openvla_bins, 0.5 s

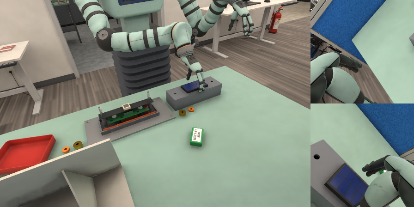R 158 -81 703, 9 79 60, 40 53 -75, 81, tips 13 -10 103, 18 89 104, 3 89 106. L 360 -315 763, 9 79 60, -40 -53 75, 81, tips 13 10 103, 18 -89 104, 3 -90 105. Base. Camera 1293, -9 -79 -60

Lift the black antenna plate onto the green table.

127 125 125 128 128 128 255 128 128 128 128 128 128 128 128 128 128 128 128 128 128 128 255 128 128 128 128 128 128 128 128 128 128 128 128
